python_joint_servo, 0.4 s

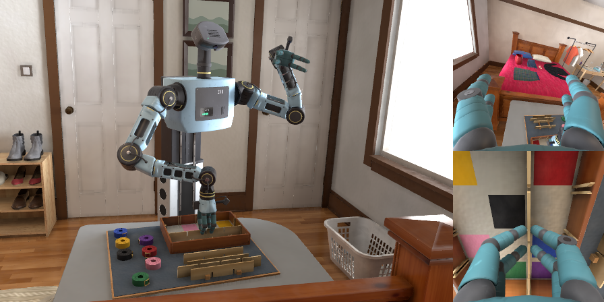R joints 3 42 -42 111 32 -83 70, 327 -205 55, 0 0 -100, 91 -42 0, 4, tips 19 -10 131, 19 11 131, -19 10 131, -19 -10 131. L joints 58 41 4 140 -108 88 -49, 407 157 711, 80 -59 -13, -56 -80 21, 112, tips 19 66 131, 19 -66 131, -19 -66 131, -19 66 131. Torso joints 762. Base. Camera 1416 -1171 739, -69 68 -24, 69 72 4
right.servo_j([0.061, 0.734, -0.740, 1.929, 0.567, -1.453, 1.220])
right.gripper.move(0.004)
right.move_thumb(0.019, -0.010, 0.131)
right.move_index(0.019, 0.011, 0.131)
right.move_middle(-0.019, 0.010, 0.131)
right.move_ring(-0.019, -0.010, 0.131)
left.servo_j([1.006, 0.708, 0.072, 2.445, -1.882, 1.544, -0.859])
left.gripper.move(0.112)
left.move_thumb(0.019, 0.066, 0.131)
left.move_index(0.019, -0.066, 0.131)
left.move_middle(-0.019, -0.066, 0.131)
left.move_ring(-0.019, 0.066, 0.131)
torso.move(0.762)
base.move(0.000, 0.000, 0.000)

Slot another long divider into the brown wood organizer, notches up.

right.servo_j([0.066, 0.756, -0.718, 1.997, 0.593, -1.509, 1.237])
right.gripper.move(0.009)
right.move_thumb(0.019, -0.013, 0.131)
right.move_index(0.019, 0.012, 0.131)
right.move_middle(-0.019, 0.012, 0.131)
right.move_ring(-0.019, -0.012, 0.131)
